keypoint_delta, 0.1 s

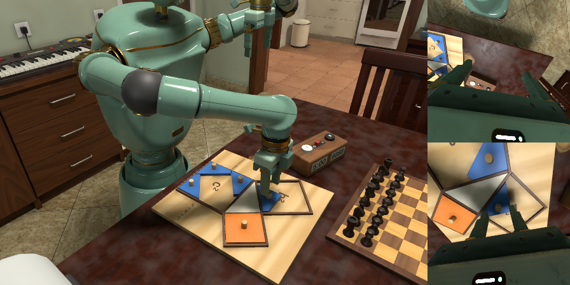R 139 526 614, 0 100 0, 62 0 79, 45. L 140 290 1018, 0 100 0, 61 0 79, 110. Base. Camera 592, -1 54 84, 100 1 0

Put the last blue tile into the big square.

R500507500506499509492499490 L500500500 B500500500
